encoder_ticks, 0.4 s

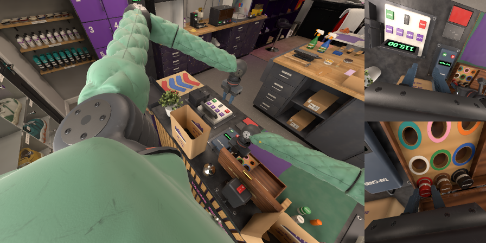R joints 72 9 -108 96 -90 72 88, 534 188 946, -34 1 -94, -3 -100 0, 29. L joints 105 64 -124 110 89 -68 44, 703 430 1133, 0 0 -100, 0 -100 0, 40. Torso joints 939. Base. Head 55 50. Camera 110 70 1693, 36 52 -77, 82 -57 -1
2870,2150,822,3135,1023,2862,3048,29,3241,2780,634,3294,3058,1273,2545,40,939,0,0,2048,2673,2617

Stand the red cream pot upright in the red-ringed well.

2869,2151,822,3135,1023,2861,3052,44,3241,2779,634,3294,3058,1273,2545,40,939,0,0,2048,2674,2616
